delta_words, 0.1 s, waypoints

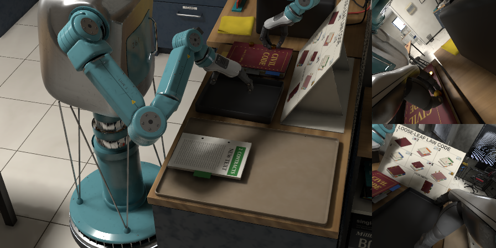R 83 1040 1469, 11 94 31, 94 0 -33, 96, tips 15 -12 123, 21 106 124, 4 106 125. L 253 1097 1779, 0 100 0, 97 0 -23, 15, tips 15 -32 124, 24 -62 125, 7 -62 125. Base. Camera 1143, -3 63 78, 100 5 0

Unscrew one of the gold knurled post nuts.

R right 0 L left 1 away 1 cw 8 close 15t501487496i499506498m500506497 B501500500
